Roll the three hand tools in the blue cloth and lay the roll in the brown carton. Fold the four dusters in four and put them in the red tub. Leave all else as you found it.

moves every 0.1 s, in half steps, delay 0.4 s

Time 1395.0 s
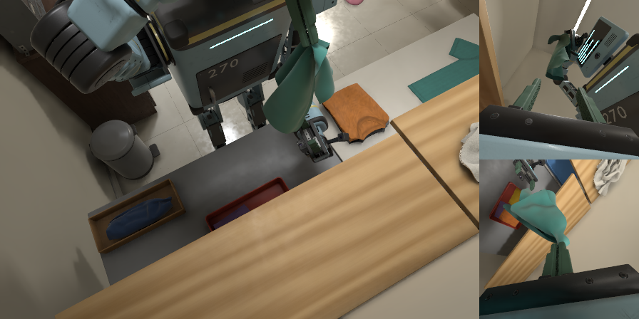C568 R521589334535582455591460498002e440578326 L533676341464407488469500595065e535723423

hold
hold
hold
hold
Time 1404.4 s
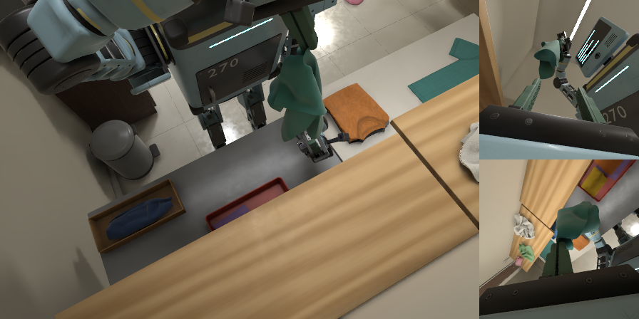C568 R521590334545588488415547523002e429577325 L533676341464407488469500595065e535722423

hold
hold
hold
hold
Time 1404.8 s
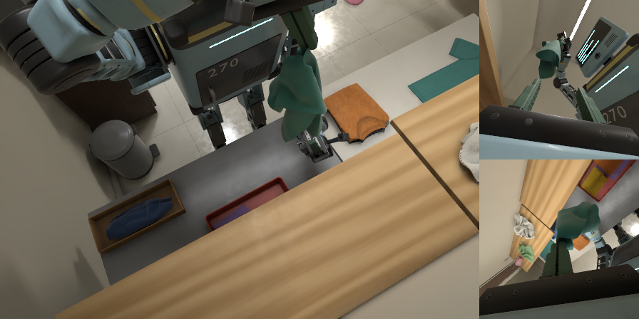C568 R521590334545588488415547523002e429577325 L533676341464407488469500595065e535722423

hold
hold
L494488495502512504500
L489476491505524507500
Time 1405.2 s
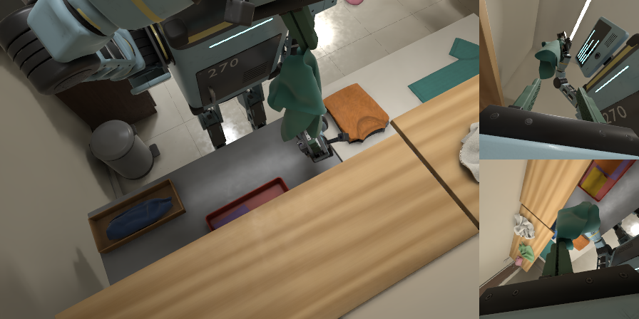C568 R521590334545588488415547523002e429577325 L533676341464407488469500595065e535722423

L489470488506528508500
L491472489505528509500
L489472491505528509500
L488472490506528508500
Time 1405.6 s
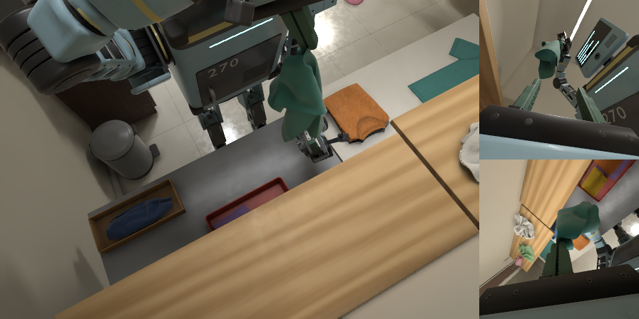C568 R521590334545588488415547523002e429577325 L533676341465407488470499595065e535722423

L489470488506528508500e507498485
L491474489505526507500e509498486
L495486493503516505500e504500493
hold
